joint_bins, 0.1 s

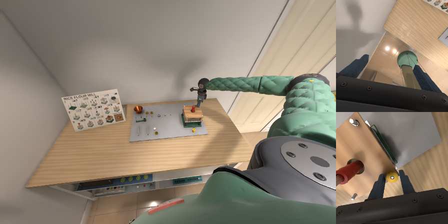R joints 74 75 -96 96 -97 69 154, 688 -613 154, 0 0 -100, 75 -66 0, 35. L joints -2 113 14 112 115 -92 25, 588 555 633, 0 0 -100, 0 -100 0, 110. Torso joints 910. Base. Head -26 45. Camera 133 -36 812, 63 -31 -71, -44 -90 0

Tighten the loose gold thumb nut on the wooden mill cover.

130 128 126 128 129 127 89 80 128 128 128 128 128 128 128 255 128 128 128 128 128 128
